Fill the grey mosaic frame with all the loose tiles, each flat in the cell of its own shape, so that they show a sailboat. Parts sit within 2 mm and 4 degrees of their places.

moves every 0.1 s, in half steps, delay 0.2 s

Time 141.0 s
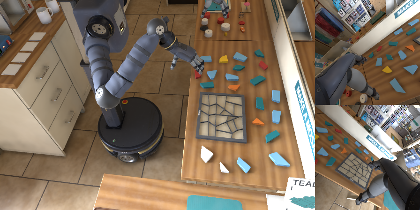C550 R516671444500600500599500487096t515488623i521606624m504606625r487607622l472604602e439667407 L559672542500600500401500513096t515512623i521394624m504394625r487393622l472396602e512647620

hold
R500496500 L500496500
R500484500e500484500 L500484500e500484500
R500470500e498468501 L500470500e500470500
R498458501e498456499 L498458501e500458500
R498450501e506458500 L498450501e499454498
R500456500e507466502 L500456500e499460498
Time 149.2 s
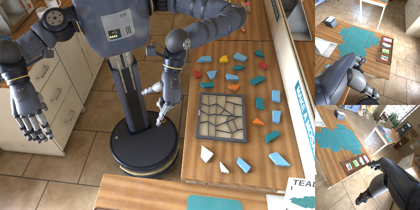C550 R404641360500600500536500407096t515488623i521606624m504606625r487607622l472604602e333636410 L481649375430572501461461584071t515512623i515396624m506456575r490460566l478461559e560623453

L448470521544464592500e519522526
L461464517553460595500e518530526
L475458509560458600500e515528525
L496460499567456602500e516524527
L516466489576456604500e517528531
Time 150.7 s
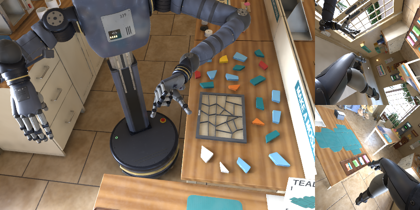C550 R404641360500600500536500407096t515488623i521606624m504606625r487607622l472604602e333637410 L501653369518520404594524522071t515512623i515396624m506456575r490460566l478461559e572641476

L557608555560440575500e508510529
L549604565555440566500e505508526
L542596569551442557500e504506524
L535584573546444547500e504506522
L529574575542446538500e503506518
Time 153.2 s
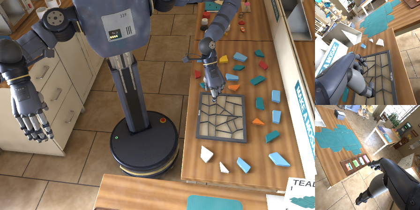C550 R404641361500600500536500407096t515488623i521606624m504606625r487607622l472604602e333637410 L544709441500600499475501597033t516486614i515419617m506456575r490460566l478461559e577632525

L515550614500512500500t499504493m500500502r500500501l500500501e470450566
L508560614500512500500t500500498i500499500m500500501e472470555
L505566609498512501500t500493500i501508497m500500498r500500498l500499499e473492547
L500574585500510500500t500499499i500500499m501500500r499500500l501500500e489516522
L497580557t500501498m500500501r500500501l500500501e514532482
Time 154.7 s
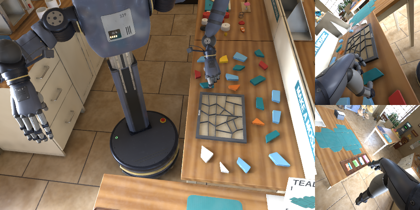C550 R404641360500600500536500407096t515488623i521606624m504606625r487607622l472604602e333637410 L548737483500600498491502600032t516485608i515421609m506456575r490460566l478461560e570622546

L501512502
hold
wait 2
L500502500
L500506500
L501510502
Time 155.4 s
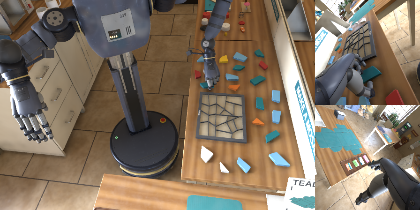C550 R404641360500600500536500407096t515488623i521606624m504606625r487607622l472604602e333637410 L548740483501600498490503599032t516485608i515421609m506456575r490460566l478461560e572625542

L500510500
L500508500
L498508501
L498510501
L500500500
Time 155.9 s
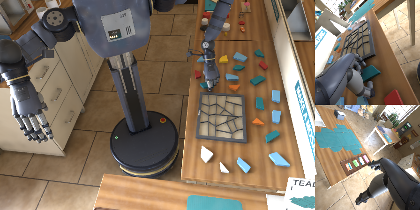C550 R404641360500600500536500407096t515488623i521606624m504606625r487607622l472604602e333637410 L548743483501600497490503599032t516485608i515421609m506456575r490460566l478461560e573626539

Lt501501501
hold
hold
L500500500
hold
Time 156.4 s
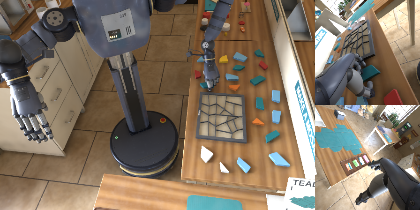C550 R404641360500600500536500407096t515488623i521606624m504606625r487607622l472604602e333637410 L548743483501600498490502599032t515485608i515420609m506456575r490460566l478461560e573627539

Lt501497499i501503498
L500498500t501495498i501505498
L502494501501500502500
Lt501495499i501505500
L500496500t500496500i500505500
Li500505500
Lt500498500i500505500
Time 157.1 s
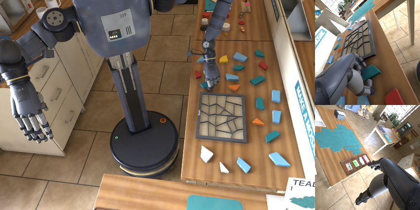C550 R404641360500600500536500407096t515488623i521606624m504606625r487607622l472604602e333637410 L548742484500600498490502599023t517480606i517427607m506456575r490460566l478461560e573626540

Li500500501
Lt500502500i500501500m500500499l501500499
Lt500499499i501503498m500500497r500500498l501500498
Lt500496499i501506497r500500497l501500497
Lm500500497r500500497
Lt501494499i501507499m500500497r500500497l501500497
Lm500500497r500500497
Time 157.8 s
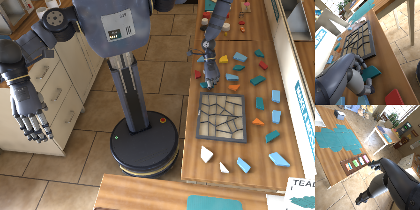C550 R404641360500600500536500407096t515488623i521606624m504606625r487607622l472604602e333637410 L548742484500600498490502599019t516478606i517431607m506456572r490460564l479461558e573626541

L500494500i501507498m500500497r500500497l500500498
L499486498500498500500m500500497r500500497l500500498
L500474492500490500500e495484512
Re496494501 L502466485501476502500m500500497r500499497l500499498e498484507
L504470470499454504500e506498490
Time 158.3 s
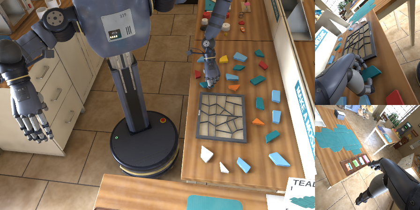C550 R404641360500600500536500407096t515488623i521606624m504606625r487607622l472604602e333637410 L548740483500600498490502599018t517477607i517431608m506456568r490460560l479461554e572625542

Re503508497 L505478457500434506500m500500497l500499498
L509486448500422506500
L507498448502420506500t499495497m500499498r499499499l500499499
L507500448504422505500
L507500448504422507500
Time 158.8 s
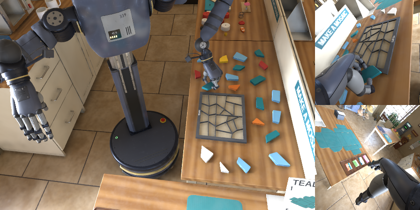C550 R404641360500600500536500407096t515488623i521606624m504606625r487607622l472604602e333637410 L549733473496600497437500578018t518477607i517431608m506456563r490459557l478459552e574627537

L507502448504420507500t499495498r500498499
L507506448504422505500
L505508459503442503500e501532427
L503508474503464503500e498516449
L503506487501482502500e499508473
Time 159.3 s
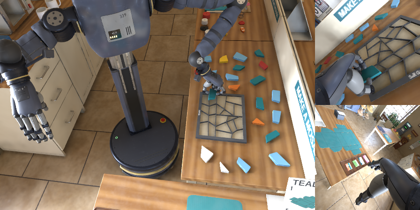C550 R404641360500600500536500407096t515488623i521606624m504606625r487607622l472604602e333637410 L551734459492600495402493517019t517477607i517431608m506455563r490457556l478458551e578641515

L501502496500494500500e499504490
Le499502498
hold
hold
L499506502499504498500
